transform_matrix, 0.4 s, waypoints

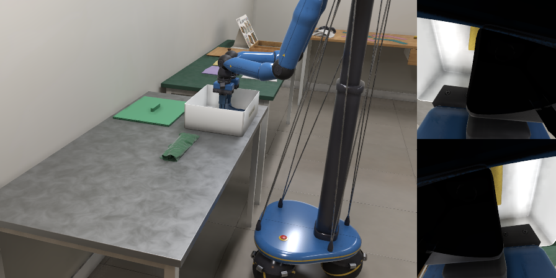R 471 -50 902, 2 0 -100, 100 0 2, 4. L 470 57 903, 2 0 -100, -100 0 -2, 3. Base. Camera -86 2126 1612, 27 -88 -38, -95 -30 4
right matrix: 0.002 1.000 0.020 0.471 1.000 -0.002 0.001 -0.050 0.001 0.020 -1.000 0.902; gripper: 0.004
left matrix: 0.002 -1.000 0.021 0.470 -1.000 -0.002 -0.003 0.057 0.003 -0.021 -1.000 0.903; gripper: 0.003
base: 0.000 0.000 0.000

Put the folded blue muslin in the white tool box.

right matrix: 0.002 1.000 -0.031 0.490 1.000 -0.001 0.004 -0.051 0.004 -0.031 -1.000 0.885; gripper: 0.006
left matrix: 0.002 -0.999 -0.032 0.490 -1.000 -0.002 -0.003 0.058 0.002 0.032 -0.999 0.886; gripper: 0.000
